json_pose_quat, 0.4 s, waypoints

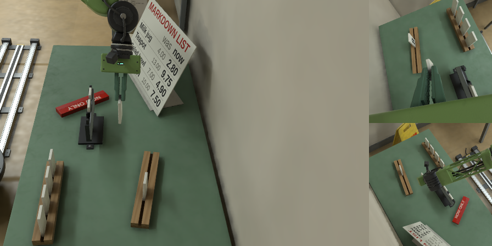R 972 -1 214, 23 -48 -84, -90 -43 0, 7. Base. Camera 1453 -787 937, -25 72 -65, 91 40 9
{"arm": {"position": [0.972, -0.001, 0.214], "rotation": [0.148, 0.813, -0.511, 0.237], "gripper": 0.007}, "base": [0.000, 0.000, 0.000]}

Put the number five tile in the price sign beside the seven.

{"arm": {"position": [0.864, -0.003, 0.207], "rotation": [0.138, 0.835, -0.477, 0.238], "gripper": 0.000}}
